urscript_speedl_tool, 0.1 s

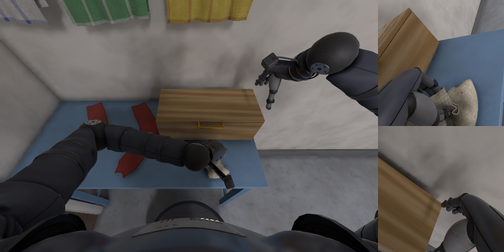R 260 343 377, 0 100 0, 0 0 100, 96, tips 15 -12 123, 21 106 124, 4 106 125, -13 107 122, -28 104 102. L 101 551 212, 0 100 0, -70 0 -71, 11, tips 13 -29 125, 20 -55 126, 4 -55 126, -13 -50 123, -27 -50 109. Base. Head 0 55. Camera 576, 0 82 57, 100 0 0

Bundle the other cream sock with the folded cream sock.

speedl(in_tool([0.000, 0.000, 0.000, 0.00, 0.00, 0.00]), a=5) # right
rq_move(0) # right
set_thumb([0.000, 0.000, 0.000]) # right
set_index([0.000, 0.000, 0.000]) # right
set_middle([0.000, 0.000, 0.000]) # right
set_ring([0.000, 0.000, 0.000]) # right
set_little([0.000, 0.000, 0.000]) # right
speedl(in_tool([0.000, 0.000, 0.000, 0.00, 0.00, 0.00]), a=5) # left
rq_move(174) # left
set_thumb([0.000, 0.165, 0.015]) # left
set_index([0.005, -0.167, 0.010]) # left
set_middle([0.000, -0.128, 0.005]) # left
set_ring([-0.005, -0.130, 0.001]) # left
set_little([-0.002, -0.140, 0.001]) # left
set_base([0.000, 0.000, 0.00])
set_head([0.00, 0.00])
